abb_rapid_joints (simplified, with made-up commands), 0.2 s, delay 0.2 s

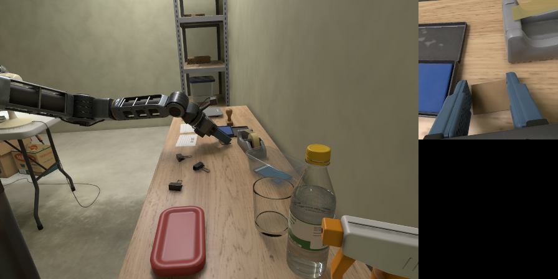R joints 27 63 81 82 144 53 -35, 589 -716 19, 16 -73 -66, -98 -21 -1, 43. Torso joints 253. Camera -290 -642 361, 93 -2 -36, -4 -100 -5
MoveAbsJ [26.8,63.4,80.6,81.6,143.7,52.6,-35.0], v10, fine, tool0;
g_MoveTo 43.3;
Set_torso [253.4];

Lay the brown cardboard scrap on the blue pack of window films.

MoveAbsJ [30.1,68.2,77.1,85.8,141.9,62.5,-40.0], v300, fine, tool0;
g_MoveTo 40.8;
